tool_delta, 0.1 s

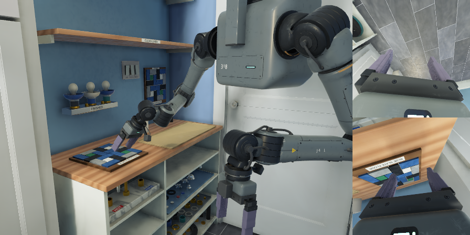R -240 359 1074, -57 81 17, -50 -17 -85, 80. L 149 410 597, -6 100 -8, 44 -5 -90, 94. Base. Camera 465, 0 21 98, 100 0 0

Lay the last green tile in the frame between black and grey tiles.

R521501486499497501500 L499500500 B500500500
